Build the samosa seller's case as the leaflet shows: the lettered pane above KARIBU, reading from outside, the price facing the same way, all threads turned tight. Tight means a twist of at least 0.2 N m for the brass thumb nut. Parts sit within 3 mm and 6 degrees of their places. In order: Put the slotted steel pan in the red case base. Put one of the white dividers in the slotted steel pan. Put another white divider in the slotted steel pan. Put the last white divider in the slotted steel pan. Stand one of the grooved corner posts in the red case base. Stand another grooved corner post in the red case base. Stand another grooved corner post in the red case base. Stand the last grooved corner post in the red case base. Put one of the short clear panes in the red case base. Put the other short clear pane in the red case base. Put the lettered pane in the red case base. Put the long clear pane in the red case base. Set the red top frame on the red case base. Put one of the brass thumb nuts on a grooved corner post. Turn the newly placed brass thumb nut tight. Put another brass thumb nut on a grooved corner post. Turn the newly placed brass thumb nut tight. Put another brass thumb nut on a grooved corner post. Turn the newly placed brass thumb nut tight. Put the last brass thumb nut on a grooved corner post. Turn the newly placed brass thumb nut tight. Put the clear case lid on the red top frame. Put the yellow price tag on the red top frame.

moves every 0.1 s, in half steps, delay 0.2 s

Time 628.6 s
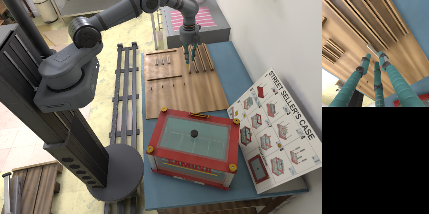C551 R520693495500600499600500508030e475592468

hold
B500501500
hold
hold
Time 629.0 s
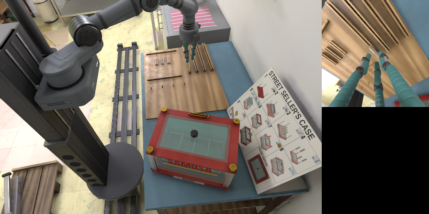C551 R520692496500600500600500508030e475592470

hold
hold
hold
hold
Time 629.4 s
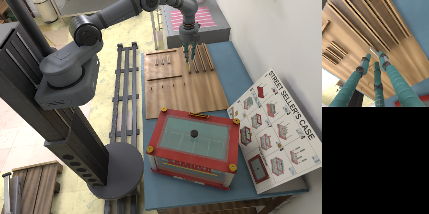C551 R520693497500600500600500508030e475592471

R497518497
R494536492
R495542490
R501534496
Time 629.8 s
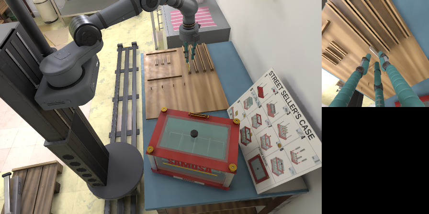C551 R520694497500600500600500508030e475592471

R503530500
R502526501
R500516500
hold
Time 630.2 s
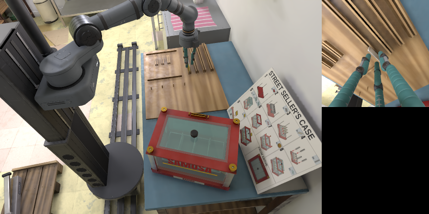C551 R519702496500600500600500508030e476598471

hold
R500500500500500500470
hold
hold
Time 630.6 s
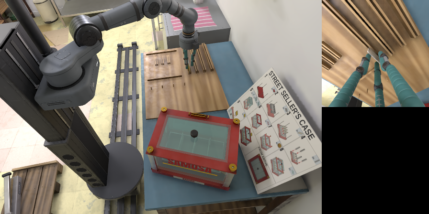C551 R519704496500600500600500508030e476599471

hold
hold
hold
hold
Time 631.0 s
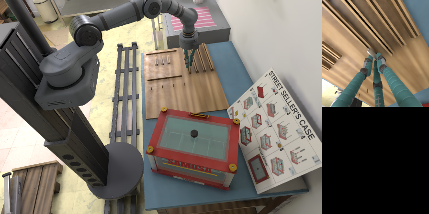C551 R519704496500600500600500508010e476599471

hold
hold
hold
R500478500
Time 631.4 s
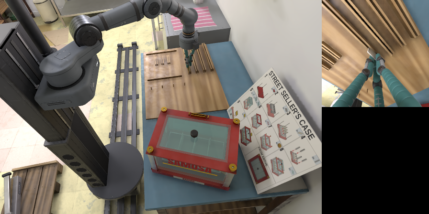C551 R519704496500600500600500508007e476599471

R501456496
R498452480500494500500
R498462459500488500500
R500464432500480500500
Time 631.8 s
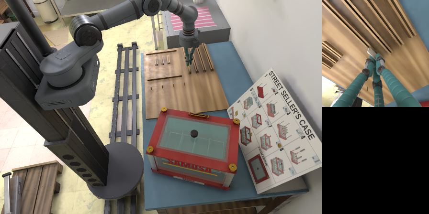C551 R520699495500600500600500508007e475595470

R501462409499474502500
R500458395499472502500
R501458388499470502500
R501458388499468502500
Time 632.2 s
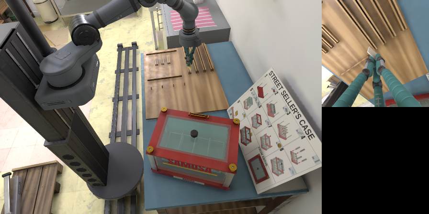C551 R519691482501600500598499522007e475582463

R501458388499468502500
R501458391499468502500
R500458389499468502500
R501458388499468502500
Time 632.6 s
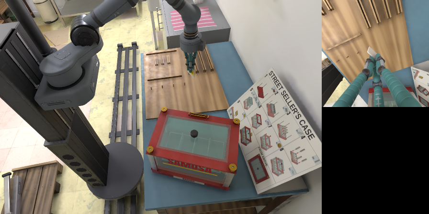C551 R520681455501600500588499547007e475567445

R501458388499468502500e495468432
R501458391499468502500
R501458391499468502500
R500458389499468502500
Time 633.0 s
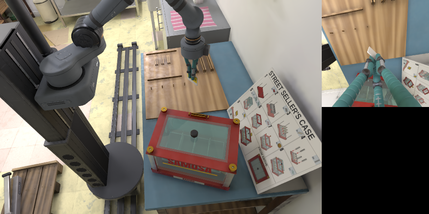C551 R520673434501600500577499564007e474560433

R501458388499470502500
R503458389500468500500
R503458389500468500500
R501458391500468500500
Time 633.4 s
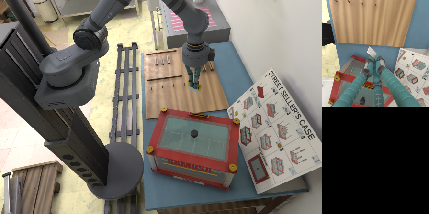C551 R520663410501600500560500580007e473554418

R500460392499468502500
R501466406499472502500
R502474423500478500500
R502496449500486500500
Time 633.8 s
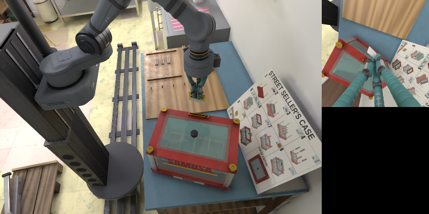C551 R520654386501600500539500592007e472550404

R501514472500492500500
R502514488498496499500
R500506497
hold
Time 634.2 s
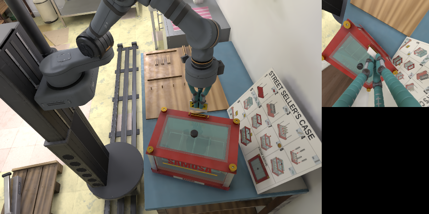C551 R520653374500600500527500596007e473551395

hold
hold
hold
R500500500
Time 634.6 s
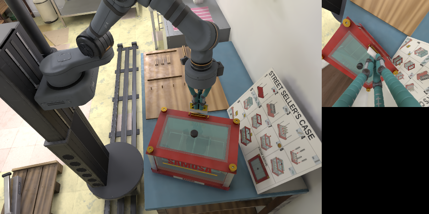C551 R520653374501600499527500596007e472551395

hold
hold
R501510498
R501520498
R501520498
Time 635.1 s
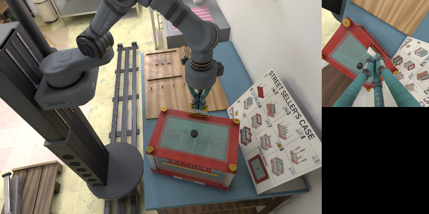C551 R520654374501600500527500596007e473551395

R501514498
R500510497
R500510497
hold
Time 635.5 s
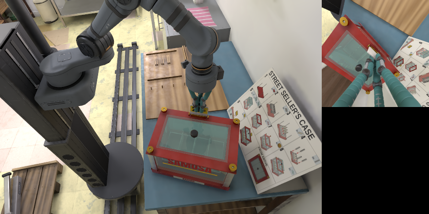C551 R520657373501600500527500596007e474553395

R501502498
hold
hold
hold
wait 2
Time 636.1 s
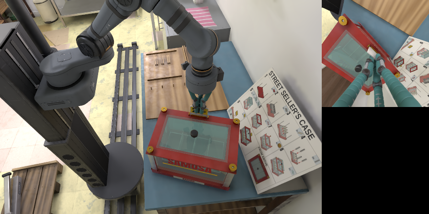C551 R520658373501600500527500596007e474553394

R500500497
hold
hold
R498508499
R498514499
R498512499
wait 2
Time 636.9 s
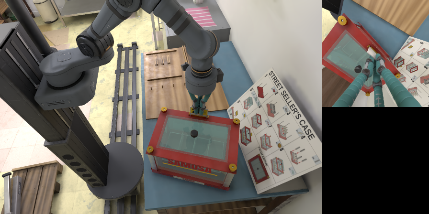C551 R520660373501600500527500596007e475554394

R500504500499500502521
hold
hold
R500502500500500500500
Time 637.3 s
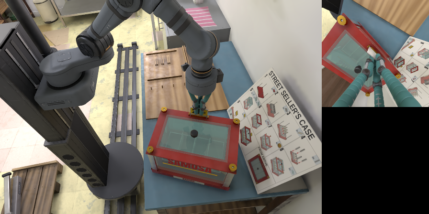C551 R520660373501600499527500596009e475554394

hold
hold
hold
hold
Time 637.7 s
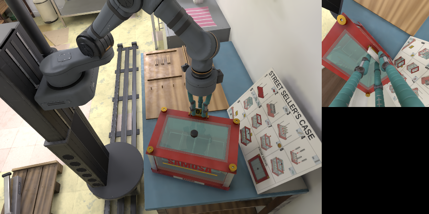C551 R520661373501600499527500596028e475554394

hold
R500476500
R499452502
R492432501
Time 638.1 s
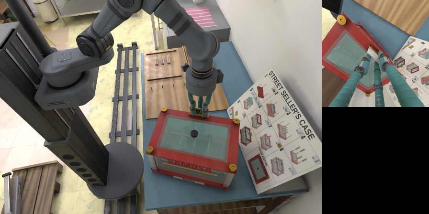C551 R520659373501600499527500596028e475553394

R483422501500500500532
R475420505
R471424507
R475440505
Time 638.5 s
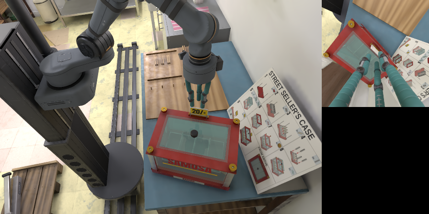C551 R518645373502600499527500596030e469548396

R482456503
R490478502
hold
hold
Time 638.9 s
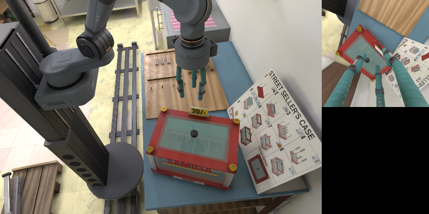C551 R513633374502600499527500596060e462541399

hold
hold
hold
hold
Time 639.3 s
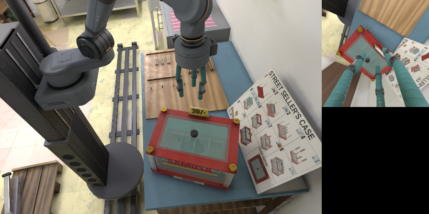C551 R513633374501600499527500596060e461541399

hold
hold
hold
hold
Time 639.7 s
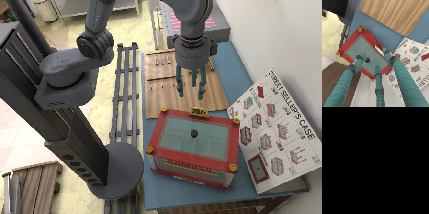C551 R513633374501600499527500596060e461541399

hold
hold
hold
hold
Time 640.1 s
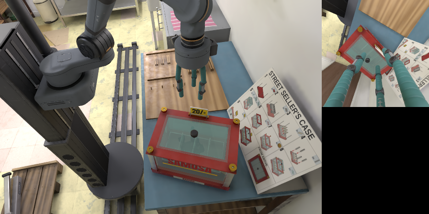C551 R513633374501600499527500596060e461541399

done
